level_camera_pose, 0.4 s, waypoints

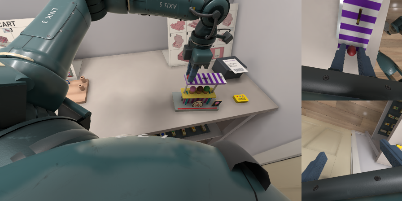R 442 134 14, 0 100 0, -67 0 74, 110. L 150 309 354, 0 100 -1, 0 -1 -100, 25. Base. Head 31 53. Camera 1277, 0 80 61, 100 0 0
R611534253500600500433500574110 L537577339500600499500499400025 B500500500 E500500

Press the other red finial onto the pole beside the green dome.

R611534254500600500432500574110 L537575339499600499500499400028
